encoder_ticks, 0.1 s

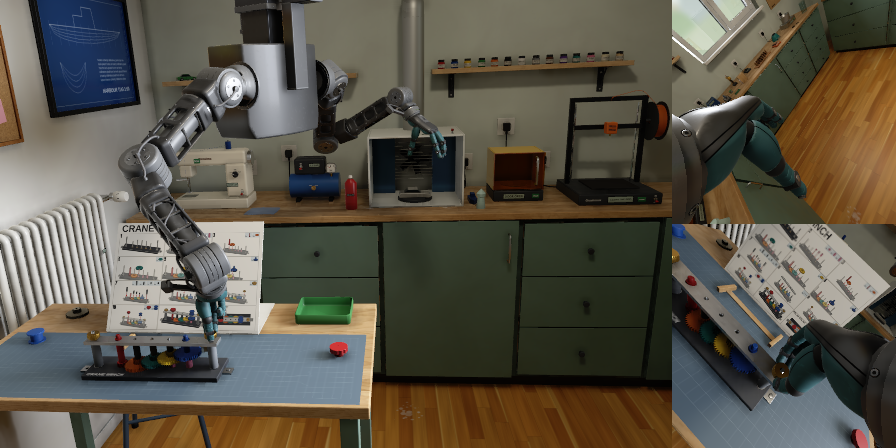R joints -5 59 -10 70 81 -100 -153, 272 -565 102, 0 -1 -100, -73 68 0, 23, tips 15 28 124, 24 65 126, 6 65 125, -10 41 66. L joints -39 28 50 144 56 -81 -1, 303 439 354, 0 0 -100, -100 0 0, 96, tips 15 12 123, 21 -106 124, 4 -106 125, -13 -107 122. Torso joints 569. Base. Camera 1162 -1284 660, -57 77 -28, 81 58 -5
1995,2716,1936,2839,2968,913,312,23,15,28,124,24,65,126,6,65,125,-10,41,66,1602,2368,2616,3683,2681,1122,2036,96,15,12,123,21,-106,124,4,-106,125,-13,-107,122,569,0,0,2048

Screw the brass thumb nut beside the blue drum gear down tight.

1919,2697,2046,2826,3055,970,482,5,17,48,118,22,54,123,6,58,122,-10,41,63,1602,2368,2617,3683,2681,1121,2035,96,15,12,123,21,-106,124,4,-106,125,-13,-107,122,569,0,0,2048
